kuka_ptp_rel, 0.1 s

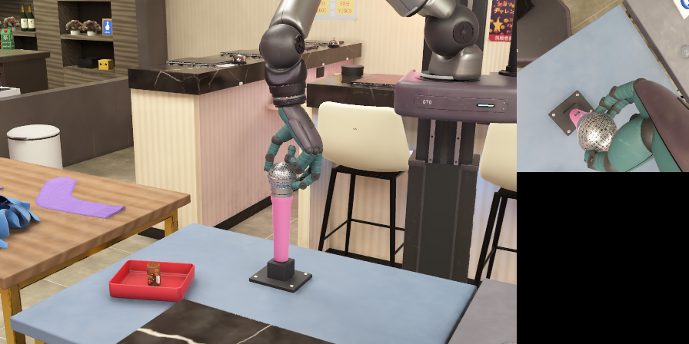R joints 59 52 39 92 -28 52 -107, 460 -255 218, 5 -47 -88, -8 88 -47, 44, tips 14 16 124, 24 75 125, 6 75 125, -10 40 63, -21 39 57. Torso joints 828. Base. Camera 1532 87 548, -90 -33 -28, -34 94 0

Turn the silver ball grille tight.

PTP_REL {A1 -1.54, A2 -0.87, A3 -2.78, A4 -0.02, A5 2.57, A6 -2.47, A7 9.41}
GRIP(29.1)
SET_thumb({thumb_x 0.6, thumb_y 1.4, thumb_z -0.8})
SET_index({index_x 0.0, index_y -1.7, index_z -0.5})
SET_middle({middle_x -0.4, middle_y -1.5, middle_z -0.6})
SET_ring({ring_x 0.0, ring_y -0.2, ring_z -1.0})
SET_little({little_x 0.8, little_y 1.1, little_z -1.6})
